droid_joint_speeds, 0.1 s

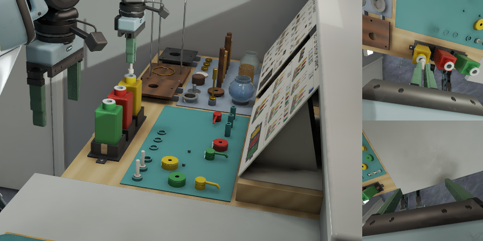R joints 139 53 -86 109 -70 106 -121, 443 -263 309, 0 0 -100, 0 -100 0, 110. L joints 140 78 -100 135 102 -95 64, 345 328 195, 0 0 -100, 11 -99 0, 8. Torso joints 407. Base. Camera 887 -1062 717, -24 87 -43, 95 30 6

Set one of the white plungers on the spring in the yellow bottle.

[0.00, 0.00, 0.00, 0.00, 0.00, 0.00, 0.00, 0.00, 0.00, 0.04, 0.00, 0.01, -0.01, -0.01, -0.03, 1.00, 0.000, 0.000, 0.000, 0.00]
